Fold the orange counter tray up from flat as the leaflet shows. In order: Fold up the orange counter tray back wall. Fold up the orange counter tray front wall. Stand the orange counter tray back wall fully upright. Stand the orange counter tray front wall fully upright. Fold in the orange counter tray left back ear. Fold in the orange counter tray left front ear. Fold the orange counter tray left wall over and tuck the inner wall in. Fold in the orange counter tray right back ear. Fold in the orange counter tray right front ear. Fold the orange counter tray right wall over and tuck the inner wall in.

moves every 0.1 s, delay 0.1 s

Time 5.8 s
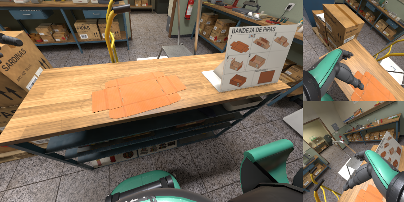C551 R534492357453545576584496554096t515488623i521606624m504606625r487607622l472604602e605519291 L420531310542562566591470471096t515512623i521394624m504394625r487393622l472396602e375542221

hold
B495498500
B482494498
B468490497
B459488496
B460488496
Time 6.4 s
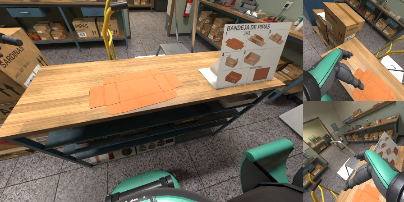C551 R534493357453545576584496554096t515488623i521606624m504606625r487607622l472604602e605518291 L420531310542562566591470471096t515512623i521394624m504394625r487393622l472396602e375542220

B469490497
B485495499
hold
hold
L498501502
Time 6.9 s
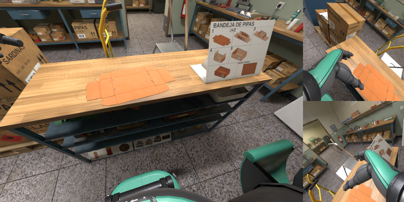C551 R534493357453545576584496554096t515488623i521606624m504606625r487607622l472604602e605518290 L420532310542562566591470471096t515512623i521394624m504394625r487393622l472396602e375542220

hold
hold
R501499499
hold
hold
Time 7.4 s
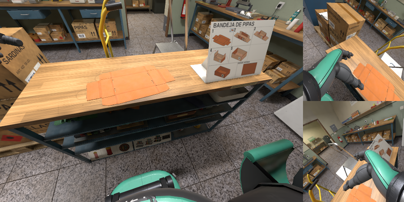C550 R534492357453545576584496554096t515488623i521606624m504606625r487607622l472604602e604519291 L420531310542562566591470471096t515512623i521394624m504394625r487393622l472396602e374542221

hold
hold
R501497498 L501496498
R500490498e496499504 L500490499e503503507
R500483499e494496505 L500483499e507502512
